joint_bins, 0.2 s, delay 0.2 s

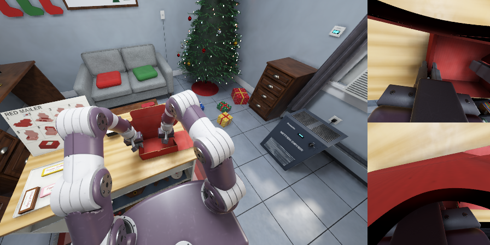R joints -11 35 28 88 25 26 -3, 478 -64 831, 6 19 -98, -12 -97 -20, 16. L joints -10 42 7 101 13 26 -7, 482 92 855, 6 -11 -99, -11 -99 10, 13. Torso joints 674. Base. Head -21 49. Camera 13 -27 1546, 61 -23 -76, -36 -93 0

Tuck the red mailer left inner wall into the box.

131 127 146 112 177 139 89 28 128 128 128 128 129 129 127 23 128 128 128 128 128 128
